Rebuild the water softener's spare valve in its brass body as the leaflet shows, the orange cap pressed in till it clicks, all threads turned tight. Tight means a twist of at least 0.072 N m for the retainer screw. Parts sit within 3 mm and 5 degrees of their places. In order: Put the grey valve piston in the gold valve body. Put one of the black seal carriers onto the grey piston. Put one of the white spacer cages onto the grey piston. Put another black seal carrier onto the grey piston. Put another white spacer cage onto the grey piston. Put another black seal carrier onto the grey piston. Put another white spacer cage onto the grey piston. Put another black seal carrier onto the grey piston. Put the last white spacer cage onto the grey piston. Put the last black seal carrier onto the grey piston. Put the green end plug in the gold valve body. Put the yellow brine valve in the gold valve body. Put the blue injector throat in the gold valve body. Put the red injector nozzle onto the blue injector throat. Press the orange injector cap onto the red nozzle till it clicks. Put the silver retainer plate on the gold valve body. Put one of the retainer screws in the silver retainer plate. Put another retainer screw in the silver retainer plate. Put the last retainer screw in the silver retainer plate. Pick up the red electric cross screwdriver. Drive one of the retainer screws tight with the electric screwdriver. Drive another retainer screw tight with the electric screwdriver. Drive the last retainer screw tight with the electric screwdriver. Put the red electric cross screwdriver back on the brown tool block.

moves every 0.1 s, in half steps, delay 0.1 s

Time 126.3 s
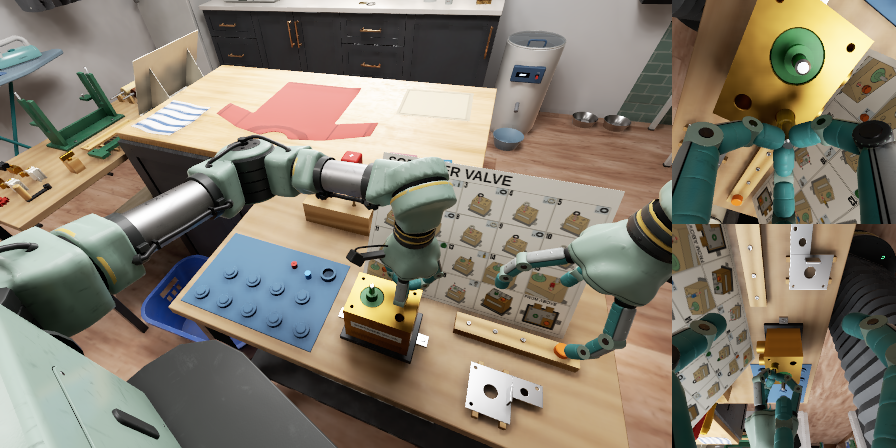C546 R564602306474596511422486439110t500437647i555531647m445531647e584547229 L522629329500600500439500580006t500513632i508496632m491495632e457578356

L498522500
L498514500
hold
hold
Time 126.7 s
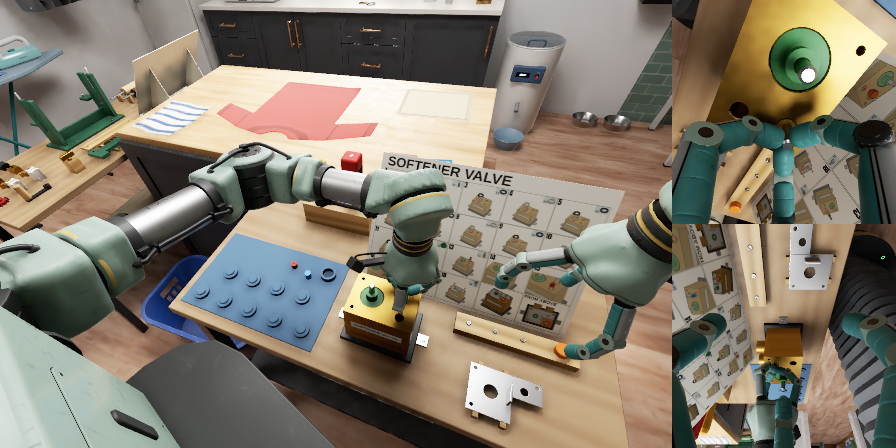C546 R564602305474596511422486439110t500437647i555531647m445531647e584547229 L521633329500600500439500580006t500513631i508496632m492495631e456580356

hold
L498504500t500496498i499502499m502504498
Lt500500501i499500500m501500500
Lt500502500i501499500m499499500
L498504500t500503500i502499500m497499500
Lt500504500i503498500m496499500
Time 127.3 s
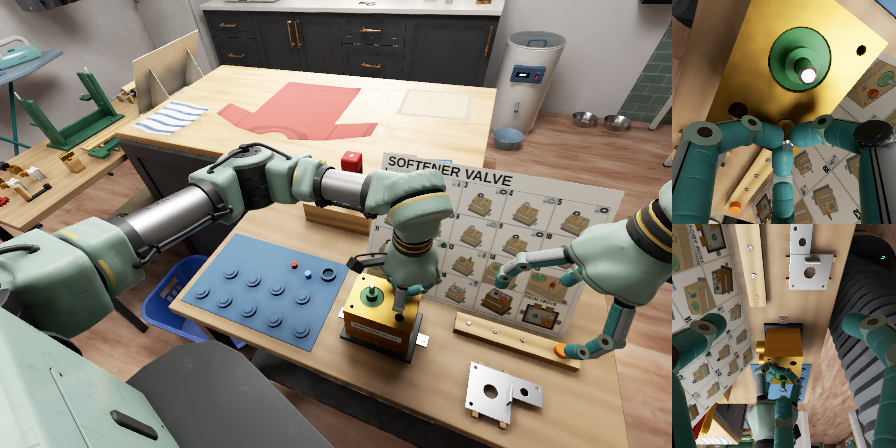C546 R564602306474596511422486439110t500437647i555531647m445531647e584547229 L521633329500600500439500580007t500514632i509496632m492494631e456580356

L496494500t500508501i510494500m491496501
L496474500i512493500m491495501
L494454500t500504501i508494500
L488440503500498500500i503497500
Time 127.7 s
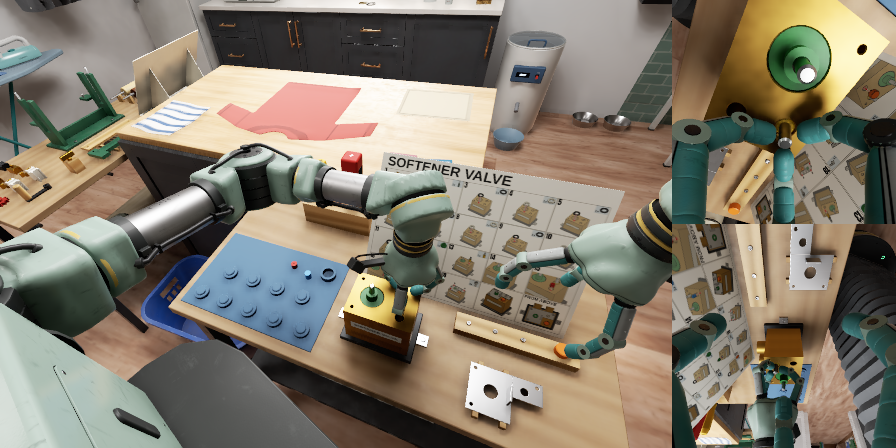C546 R565602306474596511422486439110t500437647i555531647m445531647e584547229 L522633329500600500439500580024t500522632i517491632m484491632e456580356

L481438509500494500500
L473454514500490500500
L469472518500486500500
L452488527500480500500
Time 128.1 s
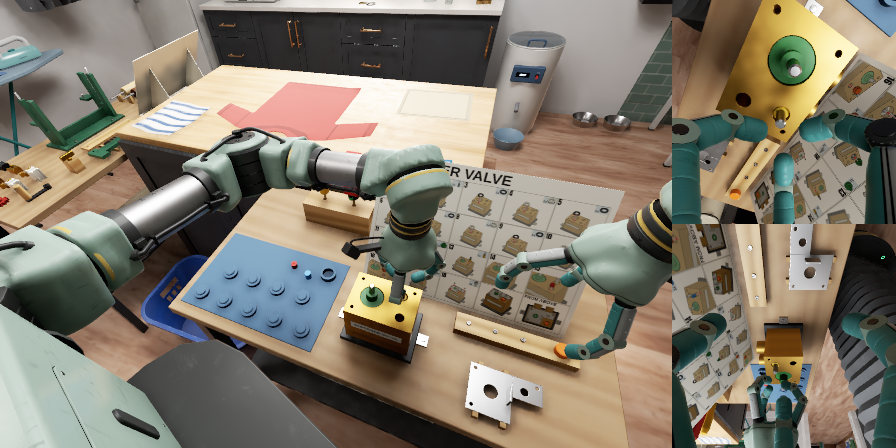C546 R564602306474596511422486439110t500437647i555531647m445531647e584547229 L519624331500600500437500578030t500523633i520488632m481488632e455574358

L440492537500476500500
L432494538500474500500
L436498536500476500500
L442504531500476500500
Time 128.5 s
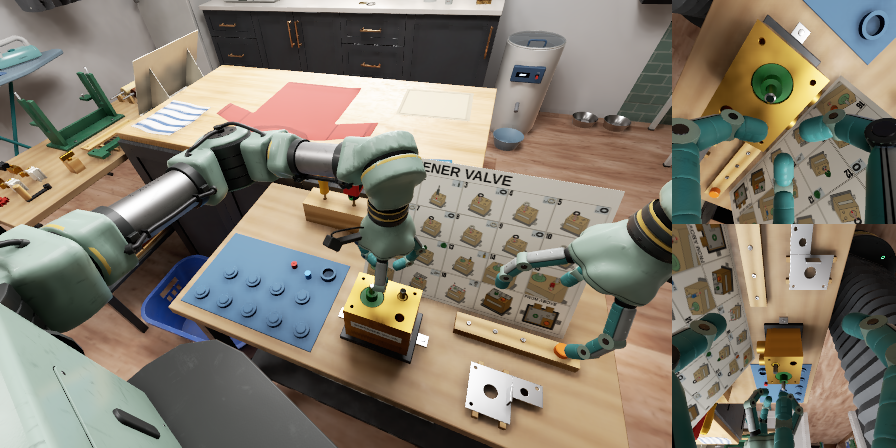C546 R564602306474596511422486439110t500437647i555531647m445531647e584547229 L511622336500600500428500569030t500523633i520488632m481488632e446574362

L446512531500474500500
L436528538500468500500
L423546548500462502500e415548511
L411566553500458502500e401560506
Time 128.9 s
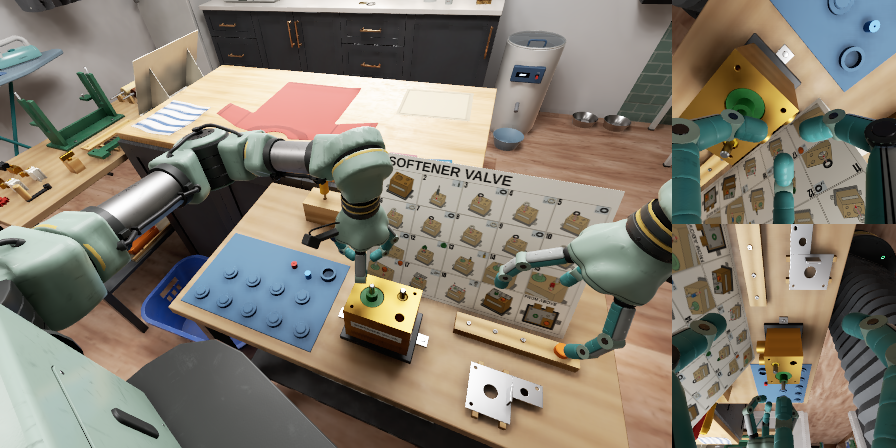C546 R564602306474596511422486439110t500437647i555531647m445531647e584547229 L502624342501600500418500558030t500523633i520488632m481488632e436576365

L407578555500456500500e396564500
L407586553500456500500
L411586553500456500500
L415584549500456500500
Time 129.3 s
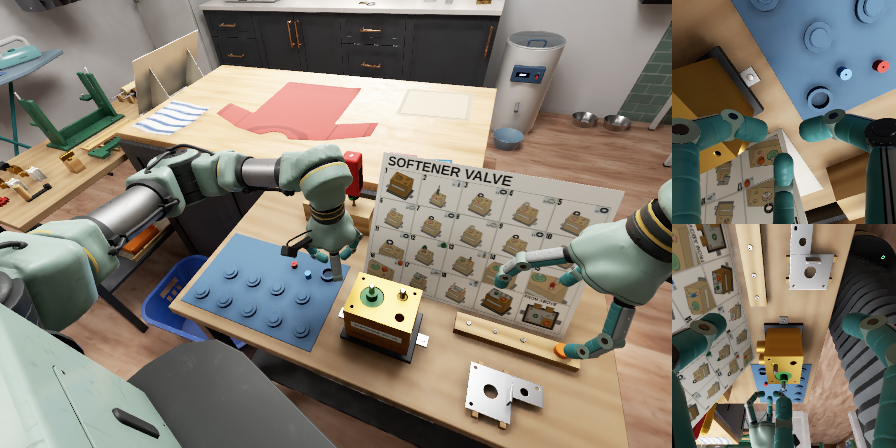C546 R564602306474596511422486439110t500437647i555531647m445531647e584547229 L487637351500600500406500535030t500523633i520488632m481488632e418586366

L421578548502458500500
L434564538502464500500
L450546529500474500500
L471526514500484500500
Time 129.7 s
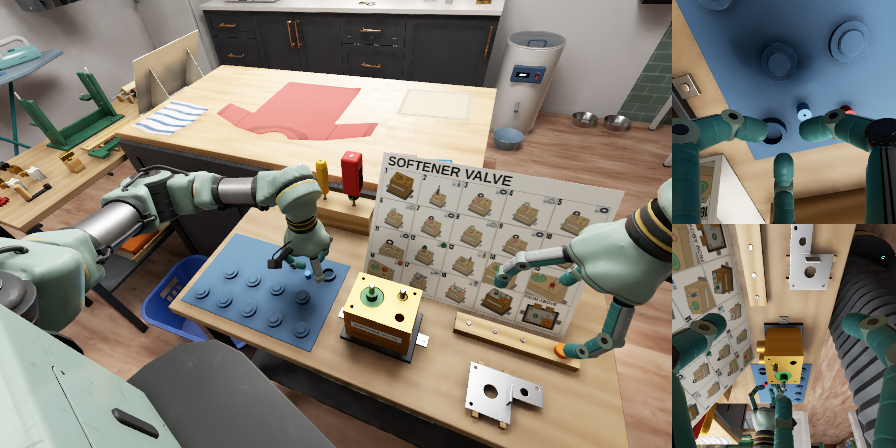C546 R564602306474596511422486439110t500437647i555531647m445531647e584547229 L473651359500600500401500512030t500523633i520488632m481488632e403594362

hold
hold
hold
hold
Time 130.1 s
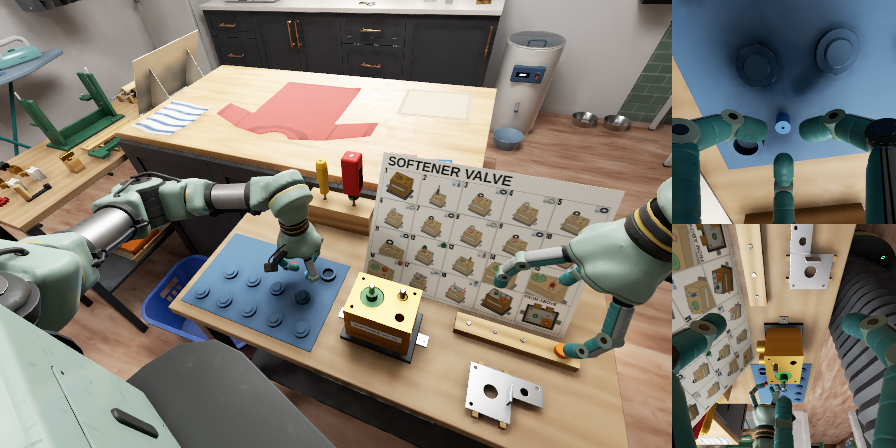C546 R564602306474596511422486439110t500437647i555531647m445531647e584547229 L470654361500600500400500504030t500523633i520488632m481488632e399596361

hold
L500496498
L502496496
hold
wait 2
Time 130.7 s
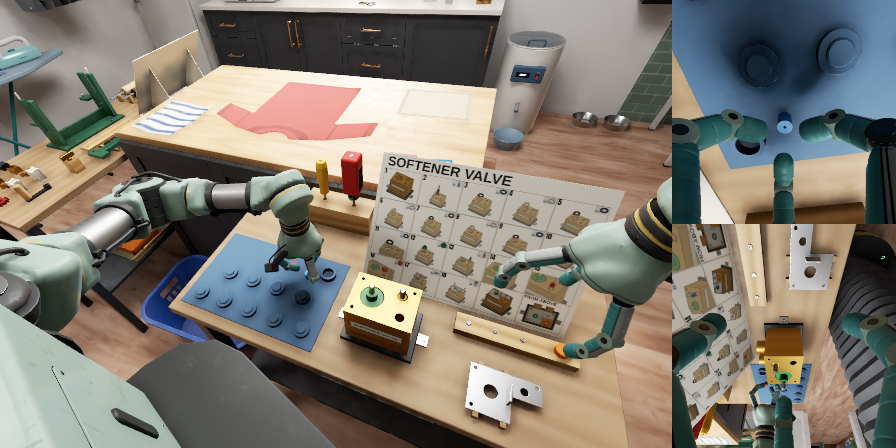C546 R564602306474596511422486439110t500437647i555531647m445531647e584547229 L470654361500600500400500505030t500523633i520488632m481488632e400596361

hold
L498512498
L498524500
L498536500
L500534500
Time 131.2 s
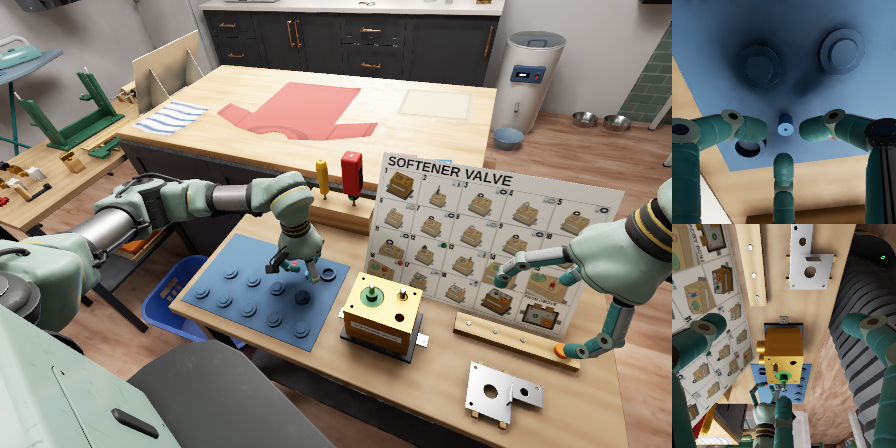C546 R564602306474596511422486439110t500437647i555531647m445531647e584547229 L470656361500600500400500505030t500523633i520488632m481488632e400597361

L500522498
L500510498
hold
hold
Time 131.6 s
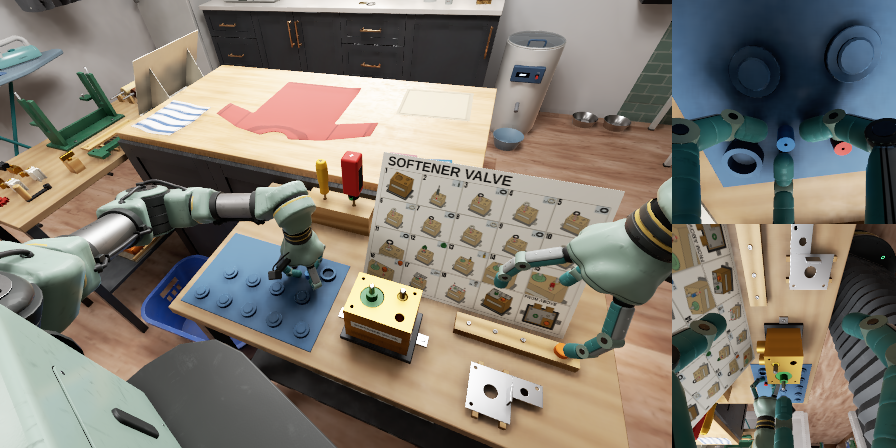C546 R564602306474596511422486439110t500437647i555531647m445531647e584547229 L470661361500600500400500505030t500523633i520488632m481488632e400600360

hold
Lt500494500i496502500m504503500
hold
Lt500494500i496502501
Lt500496499i496503500m504502500
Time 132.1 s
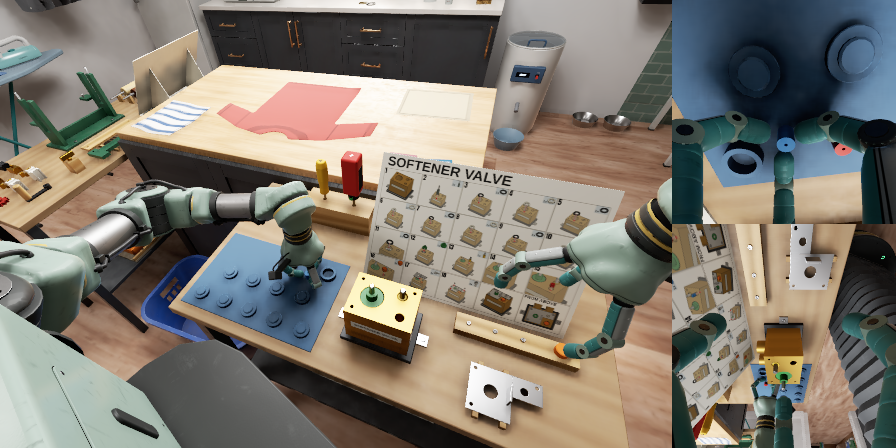C546 R564602306474596511422486439110t500437647i555531647m445531647e584547229 L470661361500600500400500505022t500518633i517490632m484491632e400600360

Lt500497500i496503500m504502500
Lt500497500i496503500m504502500
Lt500497500i496503500m504502500
Lt500496500i496502500m504502500
